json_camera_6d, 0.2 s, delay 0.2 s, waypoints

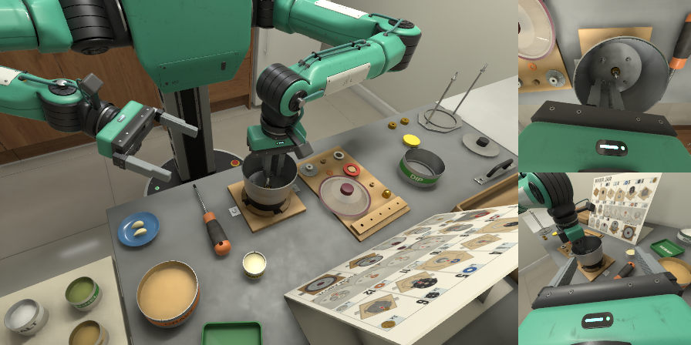R -147 -39 523, 92 38 8, -23 71 -67, 110. L 29 -4 652, -6 67 74, -96 17 -22, 15. Base. Camera 550, 6 -67 -74
{"right": {"position": [-0.147, -0.039, 0.523], "rotation": [0.306, -0.598, -0.741, -0.232, 0.708, -0.667], "gripper": 0.110}, "left": {"position": [0.029, -0.004, 0.652], "rotation": [0.272, 0.726, -0.632, -0.961, 0.167, -0.222], "gripper": 0.015}, "base": [0.000, 0.000, 0.000]}

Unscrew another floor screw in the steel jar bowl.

{"right": {"position": [-0.147, -0.039, 0.522], "rotation": [0.307, -0.591, -0.746, -0.234, 0.713, -0.661], "gripper": 0.110}, "left": {"position": [0.029, -0.005, 0.653], "rotation": [-0.218, 0.718, -0.661, -0.975, -0.196, 0.109], "gripper": 0.015}, "base": [0.000, 0.000, 0.000]}
